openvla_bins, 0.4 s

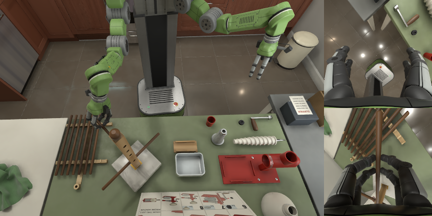R -287 67 773, -24 71 66, 61 -41 67, 7, tips 19 -10 147, 18 13 147, -18 11 147, -18 -12 147. L 499 -207 853, 16 61 78, -63 67 -39, 126, tips 18 74 147, 18 -74 147, -18 -74 147, -18 74 147. Base. Camera 854, -2 -50 -86

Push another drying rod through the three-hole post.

154 148 115 128 128 128 0 128 128 128 128 128 128 128 128 128 128 128 128 128 128 128 128 128 128 255 128 128 128 128 128 128 128 128 128 128 128 128 128 128 128
